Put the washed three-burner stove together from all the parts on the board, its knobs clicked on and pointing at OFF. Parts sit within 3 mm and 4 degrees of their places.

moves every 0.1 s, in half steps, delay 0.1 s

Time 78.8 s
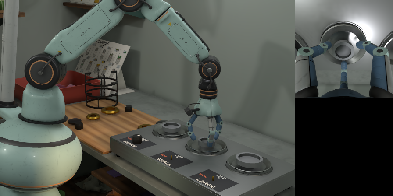C517 R554641604501600499488501599072t500456646i538522646m462522647e488523614

R434470568
R423486583
R419500588
R417510589
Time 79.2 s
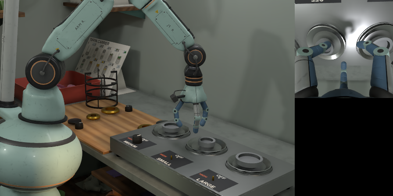C517 R541635618501600499488502599075t500455646i540522646m460522647e477513620

R416512590
R414512591
R416512590
R417512589
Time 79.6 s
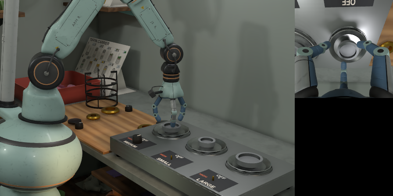C517 R522637637501600498488502599075t500455646i540522646m460523647e467507629

R417512589
R416512590
R414512591
R416512590
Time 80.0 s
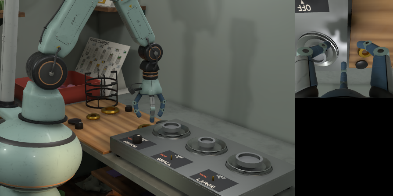C517 R504640657501600498488502599075t500455646i540522646m460523647e460505637

R417512589
R417514591
R417514589
R416514590
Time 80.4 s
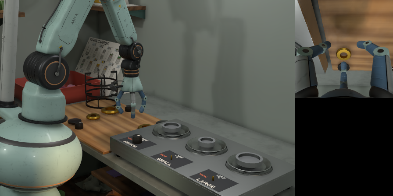C517 R485642676501600498488502599075t500455646i540522646m460523647e454505646

R417512591
R417512591
R417514591
R415514593504500502500
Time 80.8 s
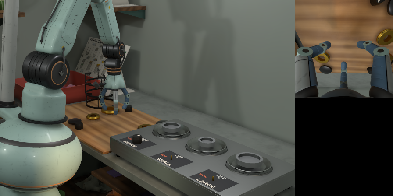C517 R467645696501600498488502599075t500455646i540522646m460523647e447508657

R417514591
R426514583
R438516570
R456522549
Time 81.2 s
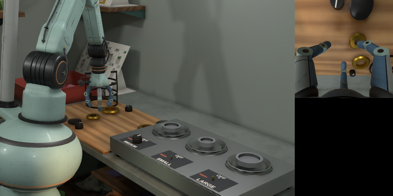C517 R449648715500600499488501599075t500455646i540522646m460523647e440513668

R474526529
R488522515
R498516504
hold
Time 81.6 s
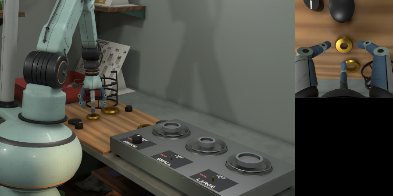C517 R442653722500600500488500599075t500455646i540522646m460523647e437518675

R500502500
hold
hold
hold
R502514499
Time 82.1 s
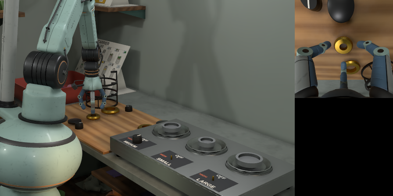C517 R442654722500600500488500599075t500455646i540522646m460523647e438518675

R502528499
R500536500
R501536502m501500500
R500528500t500506500i492496500m508496499
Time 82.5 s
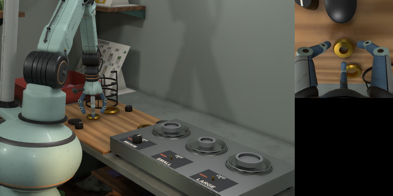C517 R442660722500600500488500599075t500455646i540522646m460523647e438522678

R500518500t500504500i496498500m504498500
R499510498t500512500i490494500m510495500
R500504500t500507499i492495499m508495499
Rt500514496i482490494m519489494
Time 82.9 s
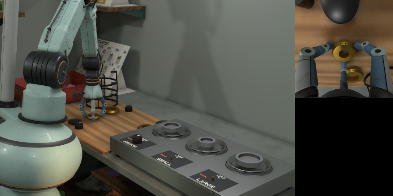C517 R442663722500600500489500599061t500462646i533519646m466519646e439525681

Rt500521493i473484488m527484488
Rt500521493i473484488m527484488
hold
Ri474485489m526485489
hold
R500498500
R500492500
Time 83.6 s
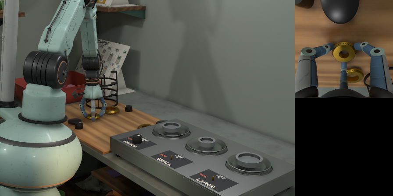C517 R442663722500600500488500599057t500463646i532518646m468518645e439525681

R502476496
R506460491
R520448480
R540444459
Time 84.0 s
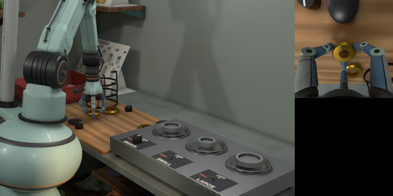C517 R443657721500600500488500599057t500463646i532518646m468518645e439521678

R561448436
R577460420
R584470410
R588478408
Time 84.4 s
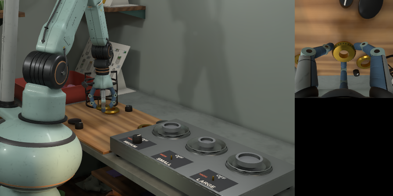C517 R457647706500600501488499599057t500463646i532518646m468518645e443512665

R589482407
R590484404
R590484404
R589484407i474484489m526486489
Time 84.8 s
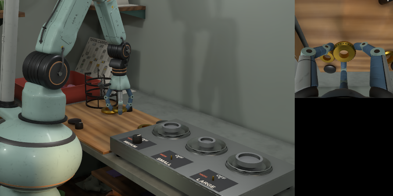C517 R477643686499600501488499599057t500463646i532518646m468518645e450506651

R589484407
R590484404
R590484404
R589484407
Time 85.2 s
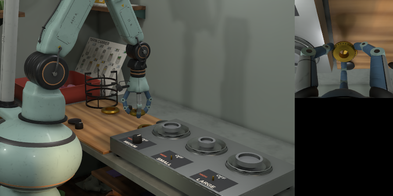C517 R496640665500600501488499599057t500463646i532518646m469518645e456504640

R589484407
R591484406497500499500
R593484405
R593484405
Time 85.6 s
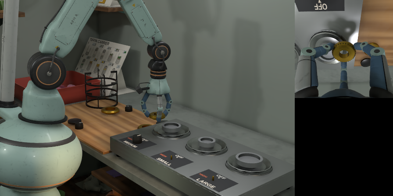C517 R515636645499600500488499599057t500463646i532518646m469518645e462505632

R591484406
R591484406
R591486406
R590486404
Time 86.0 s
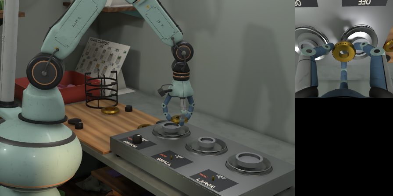C517 R535632624499600500488500599057t500463646i532518646m469518645e471509624

R583494411
R573508425
R554522445
R531532467
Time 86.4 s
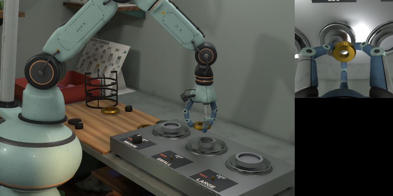C517 R552632606499600500488500599057t500463646i532518646m469518645e482517615

R514530486
R505520497
R500510500
R498504501
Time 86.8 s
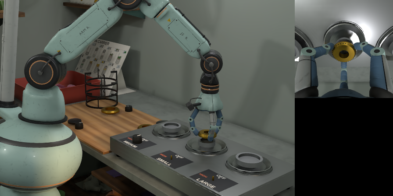C517 R555638603500600500488500599057t500463646i532518646m469518645e487522613

hold
hold
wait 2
R501504502
R499508503i474484489m525484490
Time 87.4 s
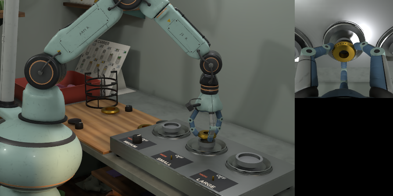C517 R555638603500600500488500599057t500463646i532518646m469518645e487522613

R499510503
R500510500
R500510500
R500510500t500516495i480488493m520489493
